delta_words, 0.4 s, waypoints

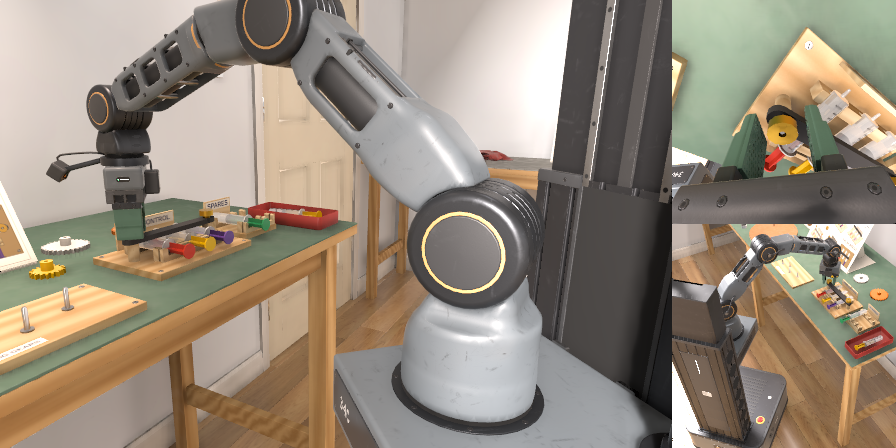R -330 192 731, 0 100 0, -31 0 95, 40. Base. Camera 259, 0 24 97, 100 -1 0

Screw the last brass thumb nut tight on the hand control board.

R up 10 tipaway 0 open 2 B500500500
